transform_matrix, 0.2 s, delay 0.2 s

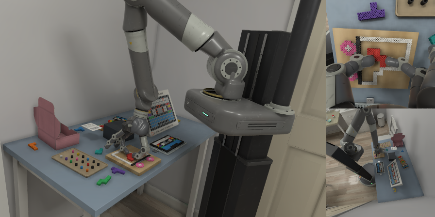R 318 -188 28, 19 12 -98, 58 -82 1, 21, tips 0 -25 158, 30 110 167, 0 20 160, -30 110 167. Base. Camera 564 683 527, -37 -88 -29, -93 35 13
matrix: 0.794 0.579 0.186 0.318 0.566 -0.815 0.122 -0.188 0.222 0.009 -0.975 0.028; gripper: 0.021; thumb: 0.000 -0.025 0.158; index: 0.030 0.110 0.167; middle: 0.000 0.020 0.160; ring: -0.030 0.110 0.167
base: 0.000 0.000 0.000

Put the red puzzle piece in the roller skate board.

matrix: 0.794 0.579 0.186 0.318 0.566 -0.816 0.121 -0.188 0.222 0.009 -0.975 0.028; gripper: 0.025; thumb: 0.000 -0.027 0.158; index: 0.030 0.111 0.167; middle: 0.000 0.023 0.160; ring: -0.030 0.111 0.167
